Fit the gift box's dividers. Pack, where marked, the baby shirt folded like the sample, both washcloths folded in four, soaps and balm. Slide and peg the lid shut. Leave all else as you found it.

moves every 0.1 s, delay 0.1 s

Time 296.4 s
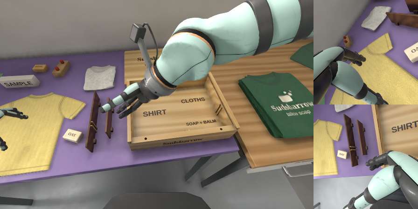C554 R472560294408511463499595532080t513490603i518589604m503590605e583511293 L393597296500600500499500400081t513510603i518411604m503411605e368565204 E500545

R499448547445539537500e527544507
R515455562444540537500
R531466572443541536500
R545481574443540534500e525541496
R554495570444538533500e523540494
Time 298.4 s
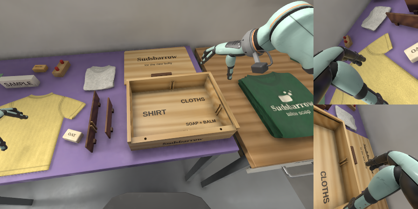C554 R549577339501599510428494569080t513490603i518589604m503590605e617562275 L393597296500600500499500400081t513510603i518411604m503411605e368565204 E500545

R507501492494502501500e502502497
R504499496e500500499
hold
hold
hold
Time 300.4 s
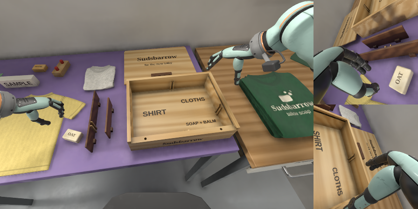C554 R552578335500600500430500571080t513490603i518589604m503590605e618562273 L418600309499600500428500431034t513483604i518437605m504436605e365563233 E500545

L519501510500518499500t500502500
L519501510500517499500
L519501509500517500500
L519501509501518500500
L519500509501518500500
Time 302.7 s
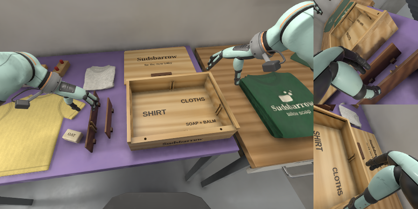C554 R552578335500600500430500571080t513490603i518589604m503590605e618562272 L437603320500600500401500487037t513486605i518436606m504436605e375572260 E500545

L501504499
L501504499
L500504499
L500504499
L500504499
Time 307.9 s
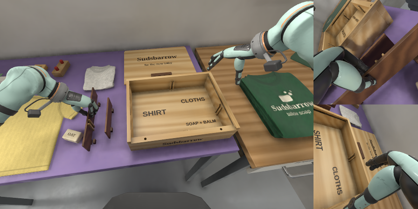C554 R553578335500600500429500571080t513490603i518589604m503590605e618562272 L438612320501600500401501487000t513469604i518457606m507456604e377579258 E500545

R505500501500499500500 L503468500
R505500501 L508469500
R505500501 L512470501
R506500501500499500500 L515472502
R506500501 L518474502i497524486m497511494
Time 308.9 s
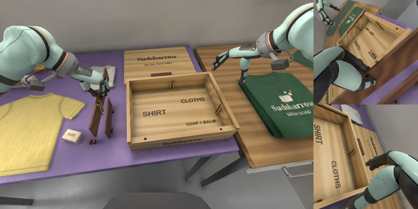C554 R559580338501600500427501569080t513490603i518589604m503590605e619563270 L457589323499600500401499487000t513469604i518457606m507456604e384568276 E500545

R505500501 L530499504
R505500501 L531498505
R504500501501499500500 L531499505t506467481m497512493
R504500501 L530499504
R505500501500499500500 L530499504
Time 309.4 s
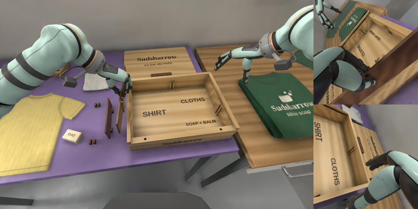C554 R562581339500600500426500567080t513490603i518589604m503590605e619564270 L474590326499600500401499487000t513469604i518457606m504456605e395570286 E500545

R505499501 L530499504m500509495
R505499501 L530498504
R504500500500499500500 L530498504
R504500500 L530499504
R505500501 L530499504
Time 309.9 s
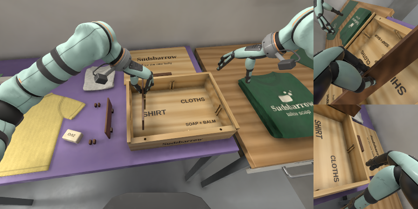C554 R564582340500600500425500566080t513490603i518589604m503590605e619564269 L492590329499600500401499487000t513469604i518457606m505455605e409569295 E500545

R505500501500499500500 L530499504t506468482m499510494e528503511
R504500501 L530498504e529503510
R504500501 L530499504
R504499501 L529499503m501508496
R504499501501499500500 L529501502
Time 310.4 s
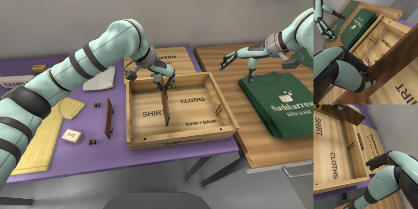C554 R567582341500600499424500566080t513490603i518589604m503590605e619565269 L509590332499600500401499487000t514469604i518457606m503456604e424569300 E500545

R503499501 L527502501
R503499500 L523503500
R502499500 L517503499i497525486m500510495
R501499500 L512501498
L506499498
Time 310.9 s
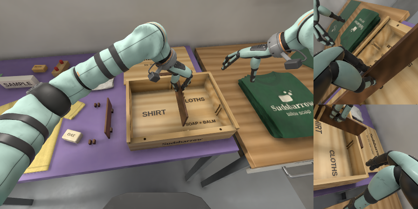C554 R569583342500600500424500565080t513490603i518589604m503590605e619565268 L521592332499600500401499487000t514469604i518457606m504455605e434569301 E500545

R499498499500499500500 L501499499
hold
hold
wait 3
R497498498 L498497499
hold
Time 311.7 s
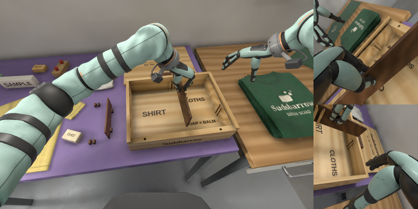C554 R569583342500600500423500564080t513490603i518589604m503590605e619565268 L521592333500600500401500487000t514469604i518457606m503456605e435569301 E500545

hold
hold
L499499498500499499500
L499500498
L499501498501499498500t504468482i497525485m501509495
L499501498501499497500
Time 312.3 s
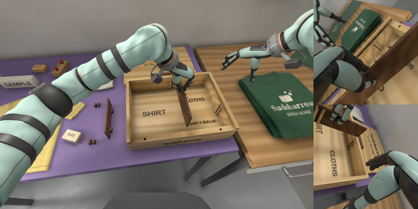C554 R569583342500600500423500564080t513490603i518589604m503590605e619565268 L521593332500600500401500486000t514469604i518457606m503456605e434570301 E500545

L499502499501499496500
L499503499501499496500
L499505498
L499507498501500499500
L499506499
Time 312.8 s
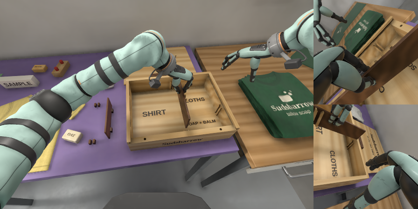C554 R569583342500600500423500564080t513490603i518589604m503590605e619565268 L521596332506600502401506485000t513469604i518457606m505455605e432575299 E500545

L499505499
L499504499
L499503499
hold
hold
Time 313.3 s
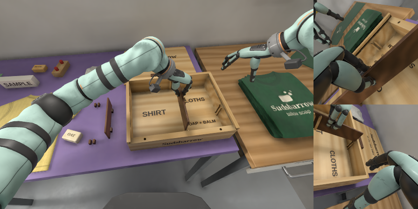C554 R569583342500600500423500564080t513490603i518589604m503590605e619565268 L521599332507600503401507485000t513469604i518457606m505455605e432576299 E500545

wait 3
L499498499500499500500
L499498499501498499500
L499499499501497499500
L498500500501497499500
L498501500
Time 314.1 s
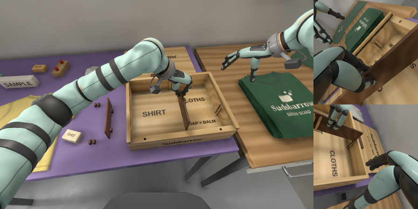C554 R569583342500600500423500564080t513490603i518589604m503590605e619565269 L521599333507600504402508482000t513469604i518457606m505455605e431577298 E500545

L499503499501498500500t505468482m499510494
L499505499
L499505499
L499505499m502506497
L499505499
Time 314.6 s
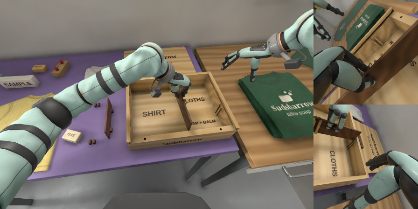C554 R569583342500600500423500564080t513490603i518589604m503590605e619565269 L521602333507600505402508480000t513469604i518457606m501456604e431579297 E500545

L499506499
L499507499t505469483m502507496
hold
Lt504468482i497525486m502510494
hold
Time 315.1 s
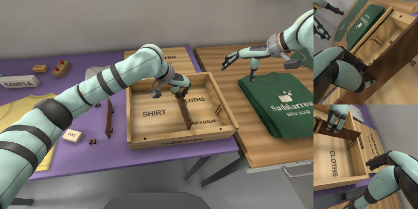C554 R569583342500600500423500564080t513490603i518589604m503590605e620565269 L521602333508600505403509479000t513468604i518456606m503455604e432579298 E500545

hold
L499502499t504471485i497523488m499509496
L499499499t503474487i498521489m498508496
L499499499500502500500t503476488i498520490
L498499498500503500500t502477489i498519491m500508496
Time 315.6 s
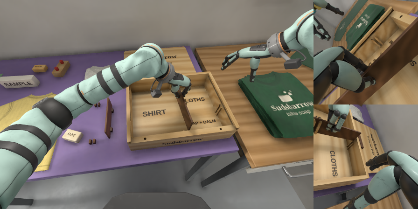C554 R569583342500600500423500564080t513490603i518589604m503590605e619565269 L521602333507600505402508480000t513468604i518456606m504455605e431579298 E500545

L498499498500504500500t502478490m501507496
L498499499500504500500i499518491
L499499499t502479491i499518492
Lm500506497
Lt501479491
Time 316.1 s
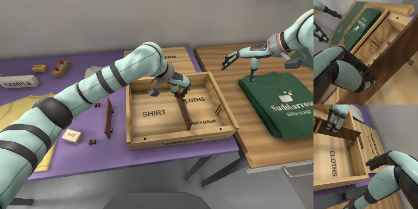C554 R569583342500600500423500564080t513490603i518589604m503590605e619565269 L521602333508600504401508485000t513468604i517456606m504455605e432578298 E500545

hold
Lt501480491
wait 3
L499499499499500499500
L499498500
L498498500499500500500
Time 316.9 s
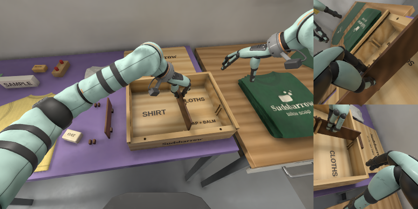C554 R569583342500600500423500564080t513490603i518589604m503590605e619565269 L521602333508600503402509485000t513468604i517456606m504455605e432578298 E500545

L498497499499501500500
L498497499
L498498499500502499500
L497498499
L497498499500501500500t500480492i500517493
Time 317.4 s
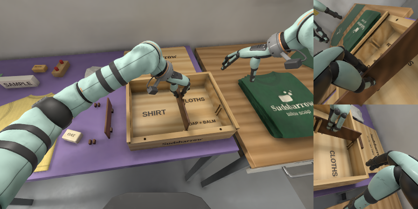C554 R569583342500600500423500564080t513490603i518589604m503590605e619565269 L520601333509600502401509487000t513468604i517456606m504455605e431578298 E500545

L498499499
hold
hold
hold
hold
L499499499500500501500
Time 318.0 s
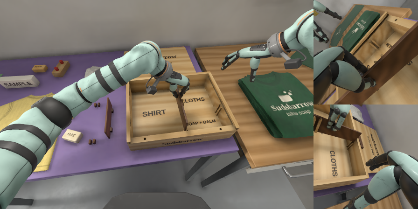C554 R569583342500600500423500564080t513490603i518589604m503590605e619565269 L520601333509600502401509487001t512470604i516457606m504456605e431578298 E500545

L500499499
L501498500500500502500
L501499499500500502500
L501500499500500502500
L501500499t501478490i501515493
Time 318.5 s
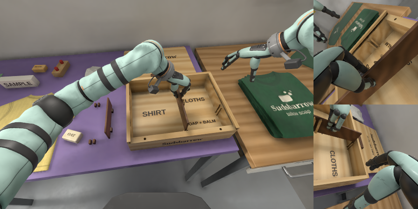C554 R569583342500600500423500564080t513490603i518589604m503590605e619565269 L521602333505600502401506487001t512470604i516457606m504456604e432577298 E500545

L500501499501500501500
L500502499
L499503499
L499503499t500480491
L499502499
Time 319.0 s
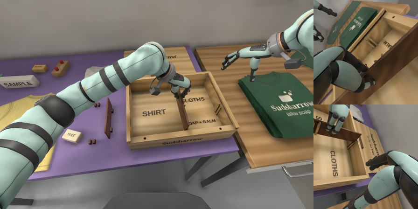C554 R569583342500600500423500564080t513490603i518589604m503590605e619565269 L521604333504600502401504487000t512468604i516456606m504455605e433578298 E500545

L499502499
L499501499
hold
hold
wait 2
L499499499
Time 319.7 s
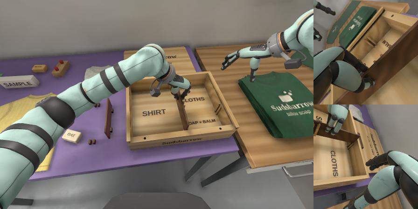C554 R569583342500600500423500564080t513490603i518589604m503590605e619565269 L521605333504600502401504487000t511469604i516456606m504455605e433578298 E500545

L499500499
L499501499
L499503499
L499504498
L499503498
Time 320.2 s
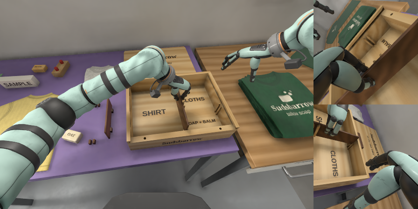C554 R569583342500600500423500564080t513490603i518589604m503590605e619565268 L521607333504600502401504487000t511469604i516456606m504455605e433579298 E500545

L499503498
L499504498
L499505498
L499504498
L499504499e503506497
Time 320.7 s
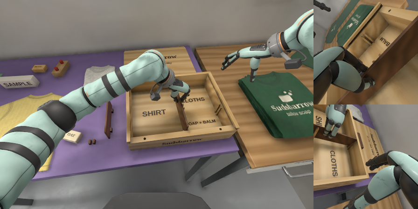C554 R569583342500600500423500564080t513490603i518589604m503590605e619565268 L521610333504600502401504487000t511469604i516456606m504455605e433581297 E500545

L499504499
L499504499
L499504499
L499504499
L499503498
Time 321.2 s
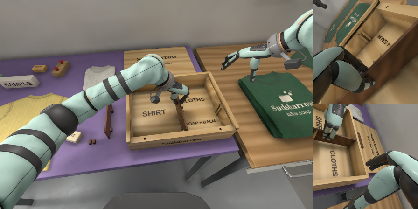C554 R569583342500600500423500564080t513490603i518589604m503590605e619565269 L521613333504600502401504487000t511469604i516456606m504455605e434583295 E500545

L499503498
L500504499
L500504499
L499503499
L499502499
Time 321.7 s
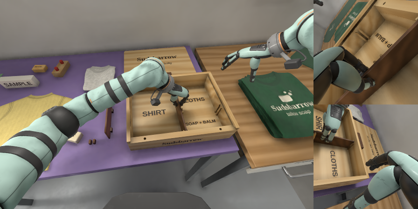C554 R569583342500600500423500564080t513490603i518589604m503590605e620565269 L521616333504600502401504487000t511469604i516456606m504455605e434585295 E500545

L499501499
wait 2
L499500499t500487495i501510496m500504498
L499499499t500498500i500502500m500501500
Lt500501500i500499500m500499500
Lt500501500i499498500m500498500
Lt500501500i499498500m500497500
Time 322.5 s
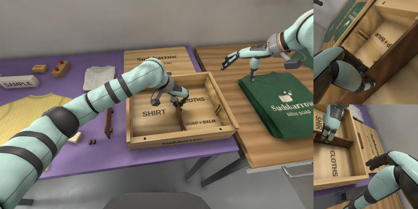C554 R569583342500600500423500564080t513490603i518589604m503590605e619565269 L521616333504600502401504487004t511471604i516455606m504454605e434585295 E500545

Lt500502500i499497500m500497500
Lt501507499i500490499m500493500
Lt501512500i501484500m500487501
Lt501510500i502487500
Lt501506500i502492500
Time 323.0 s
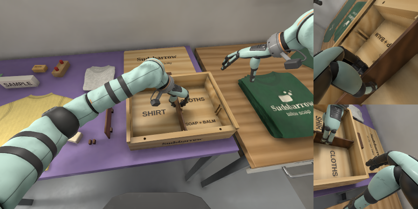C554 R569583342500600500423500564080t513490603i518589604m503590605e619565269 L521616333504600502401504487026t512481604i516441606m504442605e434585295 E500545

Lt501502500
hold
L499496499m500499500
L499483499
L499470499
L499465498
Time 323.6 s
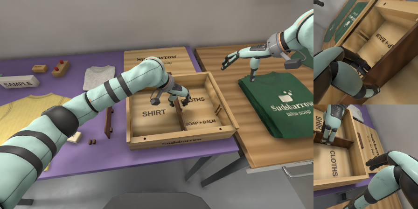C554 R569583342500600500423500564080t513490603i518589604m503590605e619565269 L521613333504600502401504487031t512483604i517439605m504439606e434583295 E500545

L497465498
L490466498499499500500
L484469497499497501500
L479471496499496502500
L476473495499496502500
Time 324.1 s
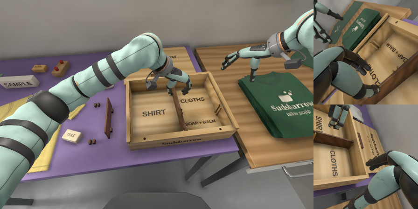C554 R569583342500600500423500564080t513490603i518589604m503590605e619565269 L517595332503600502401504485031t513483604i517439605m504439606e430573300 E500545

L475474495499496501500
L477477495498497501500
L486485497499498501500
L495494498
hold
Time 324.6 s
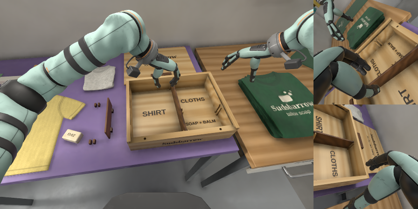C554 R569583342500600500423500564080t513490603i518589604m503590605e620565269 L506583330501600500402501478031t513483604i517439605m504439606e420565300 E500545

hold
hold
L499499499
R495498498t500505501i500495501m500494500 L496499499
R489498497500498499500t500511501i500489501m500489500 L491498497500498500500
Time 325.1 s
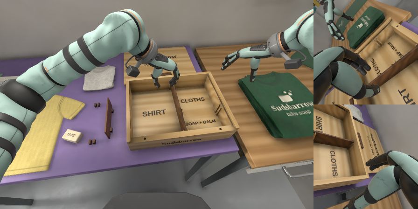C554 R568583342500600500423500564080t513490604i518588605m503589605e619565269 L506584330501600500402501478031t513483604i517439605m504439606e419565300 E500545

R482498495500497499500i500488501m500488500 L484498496500497500500e488503496
R475498493500495500500t500512500i500488500m500488500 L476498495500496500500e482504493
R468498492500494500500t500512500i500489500m500488500 L472497494500495500500
R464498492500493500500t500512500i500489500m500488500 L469496493500494500500
R463499491500493500500t500505500i500498500m500498500 L467497493499494500500
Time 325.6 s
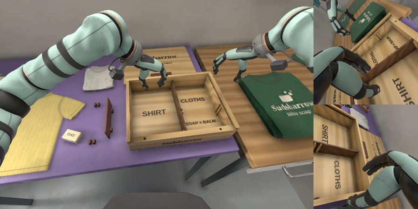C554 R554583339501600500417501556048t513508605i518569606m503570605e615566274 L493583328501600500405501470031t513483604i517439605m504439606e408565295 E500545

R463499491500493500500t501516498i500491499m500495499e482507517 L466497493499494500500
R463498491500492501500t500503500i500497500m500496500 L466497493500494501500
R462498491500492501500t500502500m500498500 L467497493500494501500
R463499491500493500500t501513497i500490498m500493499 L468497493499494500500
R463499491500493500500t500499500i500500499m500499500 L467497494500494500500e476499480
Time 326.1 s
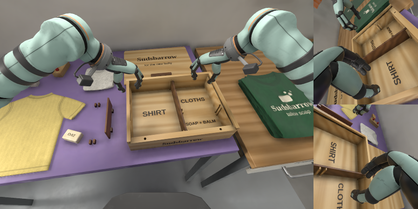C554 R534583335501600500410501544034t513517604i518563605m504565605e606568283 L475582325501600500409500459031t513483604i517439605m504439606e392563285 E500545

R463498491500493500500i500501500 L467497494500494500500e477499479
R463498491500493501500 L468497493499494500500e478496478
R464498491500492501500 L468497493500494501500
R464499491500492500500i500501500 L467497493500494501500
R464499491500493500500 L468497493499494500500
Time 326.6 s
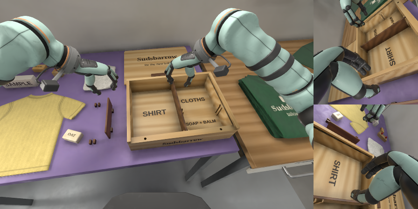C554 R513583331501600500405501531036t513515604i518564605m503564605e593568292 L457581322500600500414500448031t513483604i517439605m504439606e379560272 E500545

R463499491500493501500e470504513 L468497493500494500500
R464500492500493501500e469506511 L468497493500494501500
R464502492500493500500 L468497493500494501500
R465504493500493500500 L468497493500494500500
R465505494501492501500 L468497493500494500500e489489472
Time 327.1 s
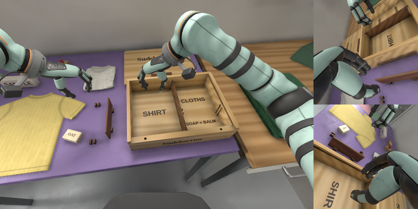C554 R493585327501600499402501517036t513515604i518564605m503564605e577569299 L439580318501600500421501439031t513483604i517439605m504439606e369553255 E500545

R464506494501492501500 L468497493499494501500e491490474
R465506494500492501500 L468497493499493501500
R465506494500493500500 L469496493500493501500
R465506494501493500500 L469496493500494500500
R465506494501492501500 L468497492500494500500
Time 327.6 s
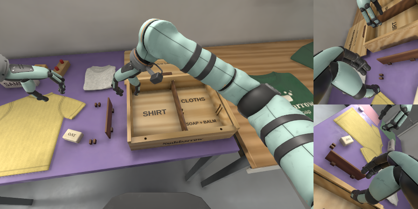C554 R473589324501600500400501502036t513515604i518564605m503564605e559570301 L421579315501600500429500429031t513483604i517439605m504439606e365546239 E500545

R465507494500492501500 L468498492500494501500
R466508495500493501500 L468497493500494501500
R468511495501493501500 L468497493500494501500
R474517495501495500500 L470497493500494501500
R485522497500497500500 L473497493500494500500
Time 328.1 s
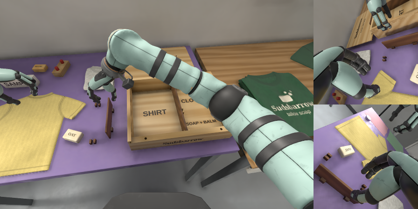C554 R456595322501600500401501489036t513515604i518564605m503564605e544570300 L404578313500600500437500422031t513483604i517439605m504439606e364550230 E500545

R494522498 L478497494499495500500
R499518498 L484497496499497501500
R502511499501500501500 L491498497500498501500
hold
R501499499
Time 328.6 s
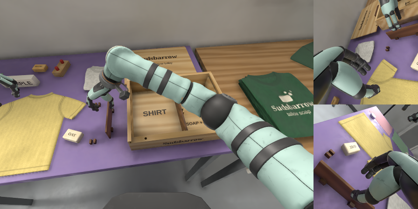C554 R453605322500600500401500487036t513515604i518564605m503564605e540575297 L395578311500600500442500418031t513483604i517439605m504439606e364554225 E500545

L501498499
hold
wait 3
R502499499 L502498499
R503499499 L503498499
L503498499
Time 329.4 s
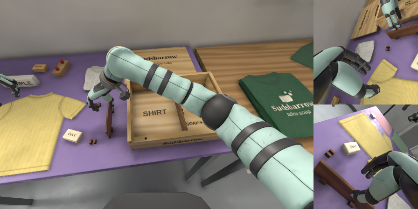C554 R453605322500600500401500488036t513515604i518564605m503564605e540575297 L395578311500600500442500418031t513483604i517439605m504439606e364554225 E500545

R502498499
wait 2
R501499499
R501501499
R501503499
R501504499
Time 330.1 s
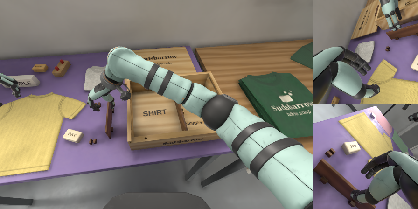C554 R453605322500600500401500487036t513515604i518564605m503564605e540576296 L395578311500600500442500418031t513483604i517439605m504439606e364554225 E500545

R501504498
R501504498
R501504499
R501504499
R501504499
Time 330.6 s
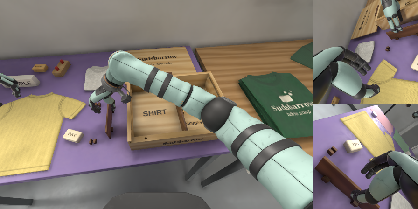C554 R453609322500600500401500488036t513515604i518564605m503564605e540577296 L395578311500600500442500418031t513483604i517439605m504439606e364554225 E500545

R501504499
R501504499
R501504499
R501503498
R501503498
